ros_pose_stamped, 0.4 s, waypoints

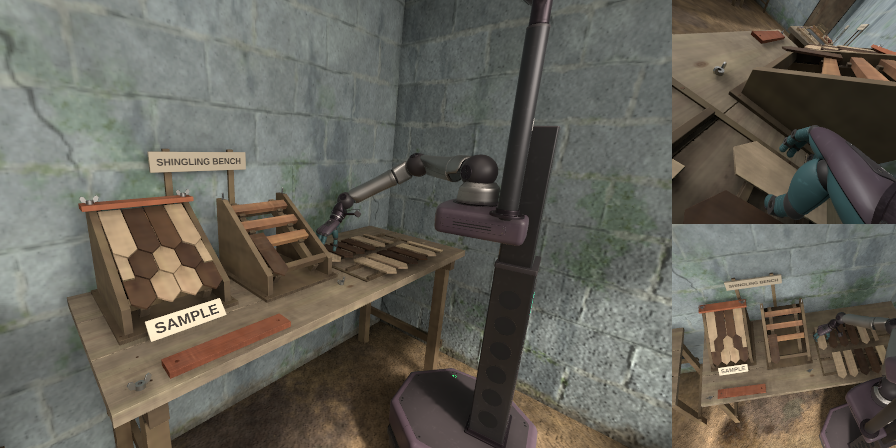R 615 81 805, 1 0 -100, 18 98 0, 63, tips 15 8 125, 24 86 125, 7 86 125, -10 40 66, -21 39 59. Base. Camera -170 1168 1264, 55 -80 -25, -82 -57 4
pose: {position: {x: 0.6152, y: 0.0806, z: 0.8049}, orientation: {x: 0.089, y: 0.996, z: 0.000, w: 0.003}}
gripper: {position: 0.0627}
thumb: {thumb_x: 0.0151, thumb_y: 0.0079, thumb_z: 0.1245}
index: {index_x: 0.0238, index_y: 0.0857, index_z: 0.1254}
middle: {middle_x: 0.0065, middle_y: 0.0855, middle_z: 0.1252}
ring: {ring_x: -0.0103, ring_y: 0.0403, ring_z: 0.0660}
little: {little_x: -0.0211, little_y: 0.0391, little_z: 0.0594}
base: {forward: 0.0000, left: 0.0000, turn_left: 0.000}

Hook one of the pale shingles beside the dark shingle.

pose: {position: {x: 0.6168, y: 0.0828, z: 0.7885}, orientation: {x: 0.090, y: 0.996, z: 0.000, w: 0.001}}
gripper: {position: 0.0630}
thumb: {thumb_x: 0.0151, thumb_y: 0.0082, thumb_z: 0.1245}
index: {index_x: 0.0238, index_y: 0.0859, index_z: 0.1254}
middle: {middle_x: 0.0066, middle_y: 0.0861, middle_z: 0.1252}
ring: {ring_x: -0.0103, ring_y: 0.0403, ring_z: 0.0661}
little: {little_x: -0.0216, little_y: 0.0388, little_z: 0.0596}
